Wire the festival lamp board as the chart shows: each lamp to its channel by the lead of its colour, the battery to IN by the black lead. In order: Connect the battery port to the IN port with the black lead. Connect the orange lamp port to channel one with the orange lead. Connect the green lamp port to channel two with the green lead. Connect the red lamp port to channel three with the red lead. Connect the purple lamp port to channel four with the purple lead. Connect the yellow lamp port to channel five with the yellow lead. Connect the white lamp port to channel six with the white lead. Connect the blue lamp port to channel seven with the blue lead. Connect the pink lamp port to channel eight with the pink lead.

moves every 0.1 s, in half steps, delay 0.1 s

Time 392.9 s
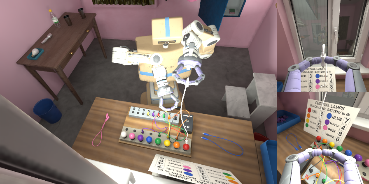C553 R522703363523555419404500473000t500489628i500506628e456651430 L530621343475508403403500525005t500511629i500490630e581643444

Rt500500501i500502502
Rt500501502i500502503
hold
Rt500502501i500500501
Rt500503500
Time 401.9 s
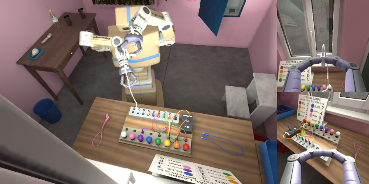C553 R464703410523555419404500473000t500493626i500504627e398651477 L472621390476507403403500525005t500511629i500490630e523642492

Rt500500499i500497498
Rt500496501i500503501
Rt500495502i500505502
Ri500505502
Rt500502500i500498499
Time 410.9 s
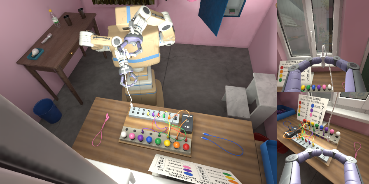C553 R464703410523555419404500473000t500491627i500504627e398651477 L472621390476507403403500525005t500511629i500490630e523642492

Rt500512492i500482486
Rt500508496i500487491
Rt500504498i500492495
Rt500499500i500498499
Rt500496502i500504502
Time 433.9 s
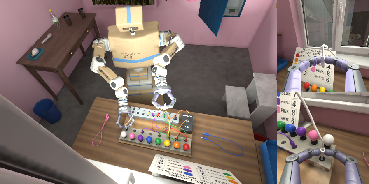C553 R452741358509544411401498489005t500488629i500510630e407690457 L511671348504504400400498496005t500511629i500490630e540667467

R497510503498500499500
R497508503
R499508504
R499508504
R499510504
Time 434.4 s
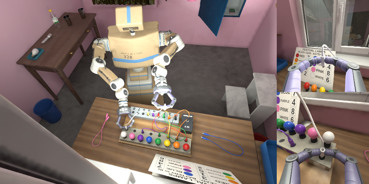C553 R452744358509543410401498489005t500488629i500510630e407692457 L511671348504504400400498496005t500511629i500490630e540667467

R499512504
R499514502
R499516502
R499518504
R499520504
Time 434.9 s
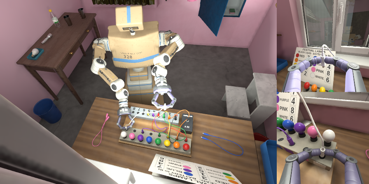C553 R452745358509542410401498490005t500488629i500510630e407693457 L511671349504504400400498496005t500511629i500490630e540667467

R499524504
R499522504
R498524506
R499498504502500501500
hold
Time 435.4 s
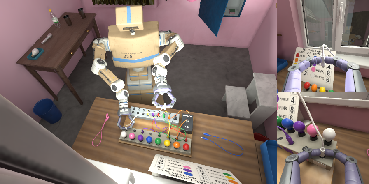C553 R452747358509542410401498490005t500488629i500510630e408694457 L511671349504504400400498496005t500511629i500490630e539667466

hold
R499498504
hold
hold
Rt500511493i500482488
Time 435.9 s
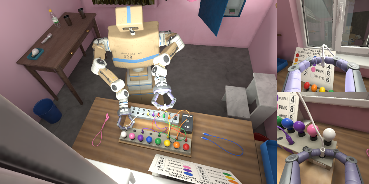C553 R452746358509543410401498490005t500488629i500510630e408694457 L511671348504504400400498496005t500511629i500490630e540667467

Rt500502499i500496499
Rt500498500i500501500
R499500504t500496500i500503500
Rt500496500i500504500
hold
Rt500499500i500502500
R499494504i500502500
Ri500502500
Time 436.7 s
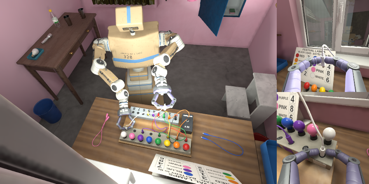C553 R452747358509543410401498490015t500483629i500514630e407694457 L511671348504504400400498496005t500511629i500490630e540667467

Rt500500501
R499496504
R498494508
R498490516502500501500
R496482532
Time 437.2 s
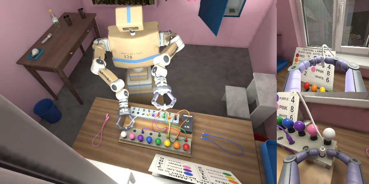C553 R452746358509543410401498490016t500483630i500516631e407693457 L511671348504504400400498496005t500511629i500490630e540667467

R493470548502500501500
R494454562504500501500
R492440568
R491422566504500501500
R486414558506502500500 L498502508
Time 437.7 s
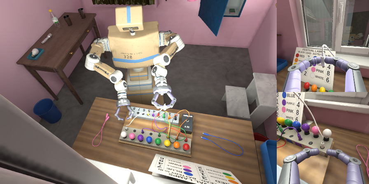C553 R450734373509545411401498489016t500483630i500516631e398680459 L511671348504504400400498496005t500511629i500490630e540667467

R476412560506504500500 L492510514504500501500
R461424570508506500500 L483522526510500501500
R441442588508508500500 L469542546518500501500
R432458598510510501500e455444538 L456562563525500500500i500514491
R433468596510510501500e464432548 L445576574529500501500t500490494i500517488
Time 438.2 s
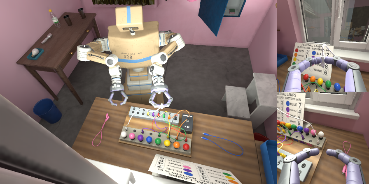C553 R439718392506550414400499493016t500483630i500516631e387665467 L505680356503515401400498496005t500511629i500490630e541665468

R442476584508510500500e477428556 L442588576531500502500t500488493i500519486
R459484559506508500500e490444547 L449600565525500500500t500487492i500522484
R476492535506506500500e498464532 L456612550518498501500t500485490i500524481
R490496516 L463618538508498500500t500484489i500526479
L461618539498500499500
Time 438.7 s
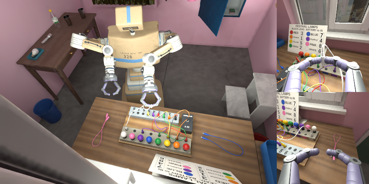C553 R430715405502554416400500498016t500483630i500516631e383653477 L494704370503532405400498496004t500511629i500490630e537667467

L453610552488500499500t500488492i500521484
R501496502 L449594561480500499500t500492495i500516489
L450584561473498499500t500492496i500515490
L462572550471498499500t500490494i500518487
L475564533475500500500t500488493i500521485e459588491
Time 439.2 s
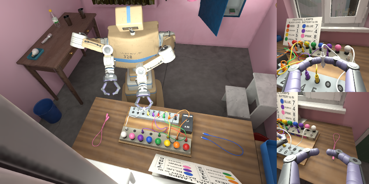C553 R430715406501554416400500498016t500483630i500516631e383653478 L481731384503515401400498496004t500511629i500490630e523687461

L490550516480500499500t500486491i500523482e481574493
L500536508486500498500t500484490i500525480e495550497
L503520505490500499500t500487491i500522483e499528498
Lt500491494i500517488
Lt500494497i500513492
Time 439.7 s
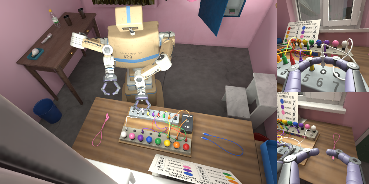C553 R430715406501554416400500499016t500483630i500516631e383653478 L480739386503504400400498497004t500511629i500490630e521699460

hold
hold
hold
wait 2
R504496501 L503498503
hold
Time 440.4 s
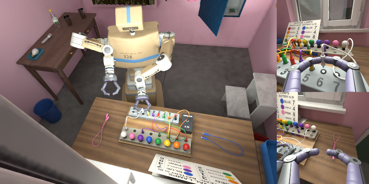C553 R430714406501554416400500499016t500483630i500516631e384653478 L480739386503504400400498497005t500511630i500490630e521699460

hold
R503498503
hold
hold
L501500502
L501504502
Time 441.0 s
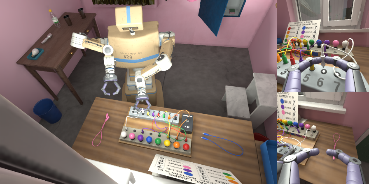C553 R430715405501554416400500499016t500483630i500516631e384653477 L480739386503504400400498497005t500511630i500490630e521699460

L501506504
L501508504501500498500
L501508504
L501506504
L501506504
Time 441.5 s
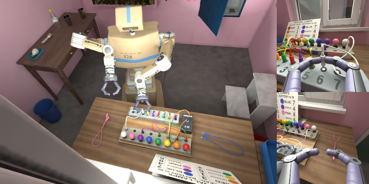C553 R430715405501554416400500498016t500483630i500516631e384653477 L480742386503504400400499497005t500511630i500490630e520700460

L501508502
L501508502
L501510504t500492496i500514491
L503512505t500490494i500517488
L503514503t500488493i500519486
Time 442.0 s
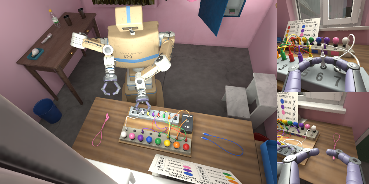C553 R430714406501554416400500498016t500483630i500516631e384653477 L480744386503503400400499497005t500511630i500490630e520701460

L501516502t500487491i500522483
L501518502t500485490i500524481
L503522503t500484488i500526478
L503518505
L501498502500500500500t500483488i500526480
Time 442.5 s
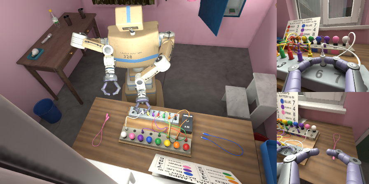C553 R430714406501554416400500499016t500483630i500516631e384653477 L480746385503503400400499497004t500511629i500490630e519702460

hold
L503498503
hold
hold
hold
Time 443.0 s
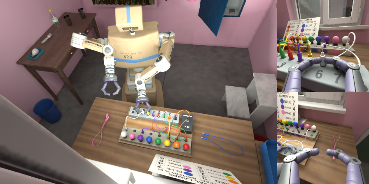C553 R430715405501554416400500498016t500483630i500516631e384653477 L480745385503503400400499497004t500511629i500490630e519702460

L503502505502500501500
L503506505
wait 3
L501498502500500500500
hold
hold
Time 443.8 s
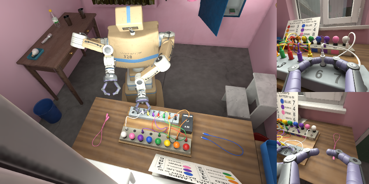C553 R430715405501554416400500498016t500483630i500516631e384653477 L480745385503503400400499497004t500510629i500490630e519702460

hold
L501496502
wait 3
Lt500488492i500520486
Lt500496498i500507497
Lt500501500i500499500
Lt500504500i500497500
Lt500506500i500495500
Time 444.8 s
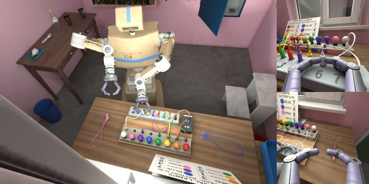C553 R430714406501554416400500498016t500483630i500516631e384653477 L480745386503503400400499497006t500511629i500489630e519702460

Lt500508501i500493500
Lt500505500
Lt500502500i500497500
hold
hold
